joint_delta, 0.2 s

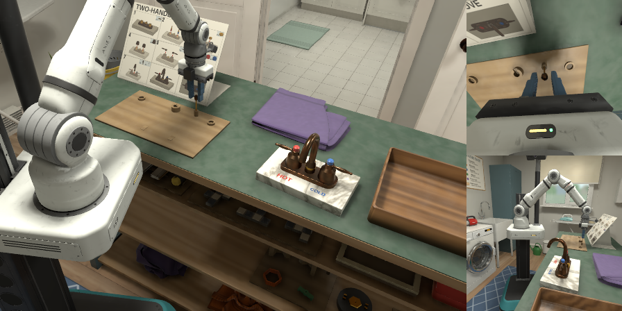R joints -70 40 97 0 43 7, 253 536 88, 1 1 -100, 90 -45 0, 28. Torso joints 579. Base. Camera 461 -622 753, -5 79 -61, 99 10 6

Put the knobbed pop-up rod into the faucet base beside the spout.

R498498503495495506472 B500500500
